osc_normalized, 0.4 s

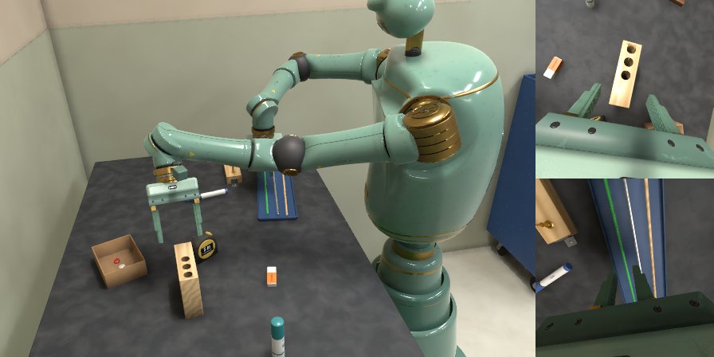R 450 -111 77, 0 -1 -100, -99 -13 0, 27. L 602 318 148, -17 47 -87, 94 35 0, 76. Base. Camera 315 1140 752, 9 -87 -48, -100 -8 -3

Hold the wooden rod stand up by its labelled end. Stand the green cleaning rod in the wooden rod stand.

[0.000, 0.002, -0.247, 0.001, 0.000, -0.014, 0.69, -0.032, 0.027, -0.256, -0.001, -0.010, -0.022, -0.38, 0.000, 0.000, 0.000]
